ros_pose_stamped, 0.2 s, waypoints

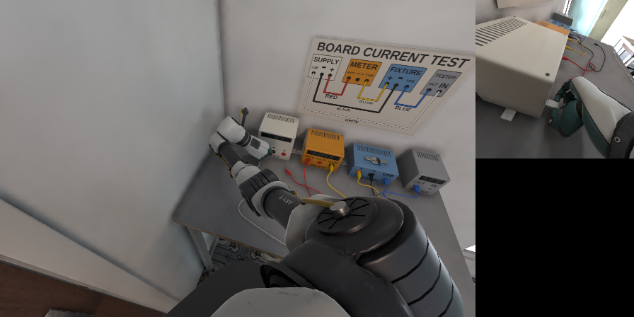R 447 -521 27, 15 -33 -93, -89 -45 2, 3, tips 16 34 106, 18 59 109, 7 45 63, -10 43 56, -22 42 51. Base. Head -40 49. Camera 51 -52 685, 50 -42 -75, -64 -77 0
pose: {position: {x: 0.4468, y: -0.5206, z: 0.0272}, orientation: {x: 0.839, y: -0.512, z: 0.152, w: 0.102}}
gripper: {position: 0.0030}
thumb: {thumb_x: 0.0160, thumb_y: 0.0340, thumb_z: 0.1058}
index: {index_x: 0.0184, index_y: 0.0592, index_z: 0.1086}
middle: {middle_x: 0.0066, middle_y: 0.0448, middle_z: 0.0626}
ring: {ring_x: -0.0103, ring_y: 0.0430, ring_z: 0.0562}
little: {little_x: -0.0218, little_y: 0.0420, little_z: 0.0511}
base: {forward: 0.0000, left: 0.0000, turn_left: 0.000}
head: {pan: -0.699, tilt: 0.848}

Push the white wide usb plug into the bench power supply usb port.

pose: {position: {x: 0.4523, y: -0.5275, z: 0.0293}, orientation: {x: 0.839, y: -0.511, z: 0.155, w: 0.102}}
gripper: {position: 0.0000}
thumb: {thumb_x: 0.0211, thumb_y: 0.0533, thumb_z: 0.0951}
index: {index_x: 0.0223, index_y: 0.0384, index_z: 0.0944}
middle: {middle_x: 0.0065, middle_y: 0.0448, middle_z: 0.0625}
ring: {ring_x: -0.0104, ring_y: 0.0431, ring_z: 0.0560}
little: {little_x: -0.0221, little_y: 0.0419, little_z: 0.0516}
base: {forward: 0.0001, left: -0.0001, turn_left: 0.000}
